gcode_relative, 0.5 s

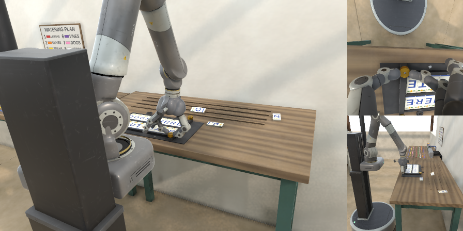R 414 0 889, 0 12 -99, 0 99 12, 19, tips 0 -23 158, 30 106 170, 0 19 159, -30 107 170. Base. Camera -440 -504 1382, 80 46 -38, 47 -88 -6

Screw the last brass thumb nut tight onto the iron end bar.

G91 G1 X1.5 Y-1.4 Z0.1 A-0.1 B-0.1 C-49.6 S3.8
M100 (index) 0.0 -7.3 3.2
M100 (ring) 0.0 -7.0 3.2
